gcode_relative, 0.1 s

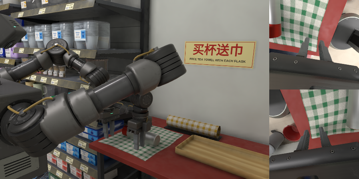R 497 -249 48, 0 2 -100, 100 3 0, 28. L 492 -68 48, 0 -6 -100, -100 -2 0, 28. Base. Camera -159 -772 466, 75 63 -20, 65 -76 1

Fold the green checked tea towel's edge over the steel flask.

T1 G91 G1 X0.5 Y0.0 Z-3.1
T2 G91 G1 X0.7 Y0.0 Z-3.3
